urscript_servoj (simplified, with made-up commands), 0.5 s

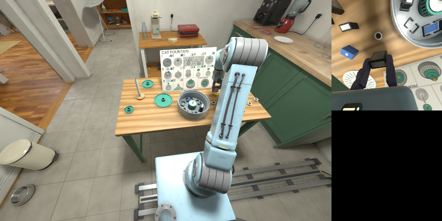R joints 21 39 -3 83 -25 82 -36, 552 -223 986, -21 4 -98, 20 98 -1, 35. Torso joints 511. Base. Camera 14 175 1490, 60 -7 -80, -12 -99 0
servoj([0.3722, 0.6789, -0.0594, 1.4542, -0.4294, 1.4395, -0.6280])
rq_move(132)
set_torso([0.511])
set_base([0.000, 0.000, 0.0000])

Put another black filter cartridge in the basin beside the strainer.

servoj([0.2042, 0.5799, -0.1833, 1.5958, -0.1694, 1.3779, 0.0556])
rq_move(163)
